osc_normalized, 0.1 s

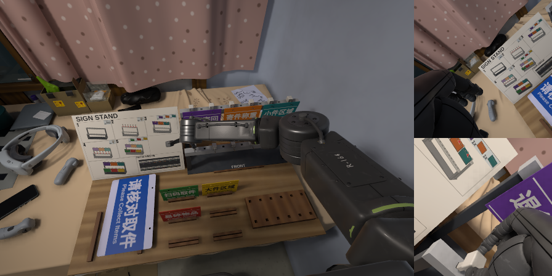R 598 -22 231, -1 -11 -99, 100 0 -1, 8, tips 13 24 104, 13 52 105, 5 38 53, -9 35 47, -18 35 43. L 266 386 581, 0 0 -100, -100 0 0, 81, tips 13 10 103, 18 -89 104, 3 -90 105, -11 -90 102, -24 -88 86. Base. Head -8 50. Camera 129 -8 822, 63 -9 -77, -14 -99 0

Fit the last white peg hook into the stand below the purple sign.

[0.000, 0.000, 0.000, 0.000, 0.000, 0.000, 1.00, 0.000, 0.000, 0.000, 0.000, 0.000, 0.000, 0.000, 0.000, 0.000, 0.000, 0.000, 0.000, 0.000, 0.000, 0.000, 0.000, 0.000, 0.000, 0.000, 0.000, 0.000, -1.00, 0.000, 0.000, 0.000, 0.000, 0.000, 0.000, 0.000, 0.000, 0.000, 0.000, 0.000, 0.000, 0.000, 0.000, 0.000, 0.000, 0.000, 0.000, 0.000, 0.000]
